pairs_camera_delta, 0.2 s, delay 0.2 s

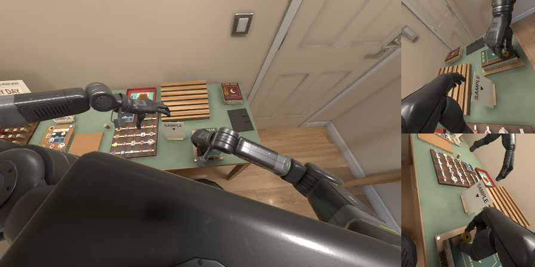R -7 66 635, 0 47 88, -75 -58 31, 9, tips 15 30 124, 16 63 126, 7 44 66, -10 40 58, -21 39 53. L -206 -54 600, 1 47 88, -87 43 -23, 96, tips 15 23 116, 22 -117 117, 4 -117 119, -13 -118 115, -28 -113 96. Base. Head 17 62. Camera 669, 0 -47 -88

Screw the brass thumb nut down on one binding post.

R: position x=+0 y=+0 z=-1 rotation rx=+0.6 ry=+18.8 rz=+34.5 grip=-9 thumb thumb_x=+0 thumb_y=+2 thumb_z=+0 index index_x=+0 index_y=-2 index_z=-1 middle middle_x=+0 middle_y=+1 middle_z=-1 ring ring_x=+0 ring_y=+0 ring_z=+0 little little_x=+0 little_y=+0 little_z=-1 | L: position x=-1 y=+0 z=+0 thumb thumb_x=+0 thumb_y=+0 thumb_z=+0 index index_x=+0 index_y=+0 index_z=+0 middle middle_x=+0 middle_y=-1 middle_z=-1 ring ring_x=+0 ring_y=+0 ring_z=+0 little little_x=+0 little_y=-1 little_z=-1 | base forward=+0 left=+0 turn_left=+0.0
